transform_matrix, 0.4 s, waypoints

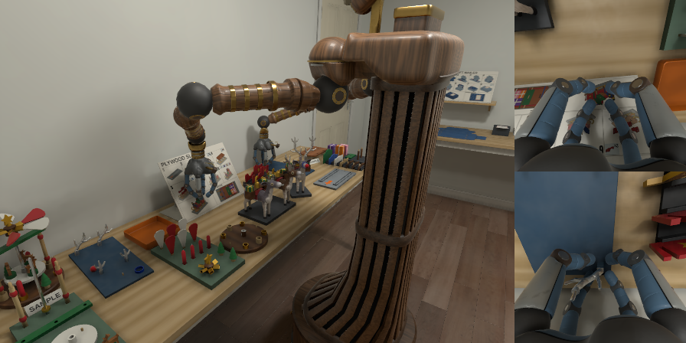R 782 -315 29, 0 0 -100, 70 71 0, 33, tips 0 -26 179, 27 0 179, 0 26 179, -27 0 179. L 628 373 112, -1 0 -100, -65 76 0, 34, tips 0 27 178, 27 0 179, 0 -26 178, -26 0 179. Base. Camera -379 1232 711, 58 -73 -35, -79 -61 -2
right matrix: -0.711 0.703 -0.003 0.782 0.703 0.711 -0.001 -0.315 0.001 -0.003 -1.000 0.029; gripper: 0.033; thumb: 0.000 -0.026 0.179; index: 0.027 0.000 0.179; middle: 0.000 0.026 0.179; ring: -0.027 0.000 0.179
left matrix: -0.764 -0.646 -0.009 0.628 -0.646 0.764 -0.002 0.373 0.008 0.004 -1.000 0.112; gripper: 0.034; thumb: 0.000 0.027 0.178; index: 0.027 0.000 0.179; middle: 0.000 -0.026 0.178; ring: -0.026 0.000 0.179
base: 0.000 0.000 0.000

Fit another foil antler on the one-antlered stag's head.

right matrix: -0.711 0.703 -0.001 0.782 0.703 0.711 -0.002 -0.315 -0.001 -0.002 -1.000 0.030; gripper: 0.023; thumb: 0.000 -0.022 0.179; index: 0.022 0.000 0.179; middle: 0.000 0.020 0.179; ring: -0.022 0.000 0.179
left matrix: -0.764 -0.646 -0.009 0.628 -0.646 0.764 -0.001 0.373 0.008 0.004 -1.000 0.112; index: 0.027 0.000 0.178; middle: 0.000 -0.027 0.179
